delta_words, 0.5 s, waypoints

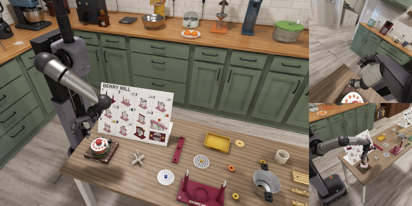R -352 729 643, -12 92 -38, -98 -5 19, 45, tips 13 10 104, 20 69 105, 5 68 105, -8 34 56. Base. Camera 921, -1 64 77, 100 1 0

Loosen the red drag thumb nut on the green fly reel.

R right 17 down 39 away 23 tipaway 23 ccw 19 tipright 3 open 1t500500500i500500500m500500500r500500500 B500500500
